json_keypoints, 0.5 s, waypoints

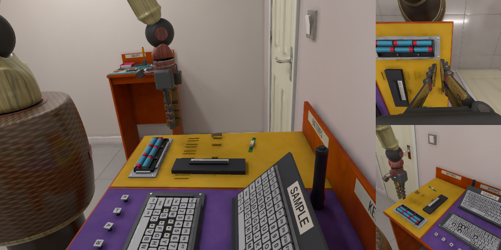R 474 -17 66, 1 0 -100, 37 93 0, 9. Camera 346 -828 394, 20 90 -39, 96 -25 -11
{"arm": {"points": [472.6, -16.5, 186.2, 468.4, -30.1, 66.1, 479.2, -3.0, 66.2]}}

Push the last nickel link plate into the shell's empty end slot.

{"arm": {"points": [601.2, -52.9, 178.4, 597.2, -70.0, 58.5, 607.3, -37.3, 58.4]}}
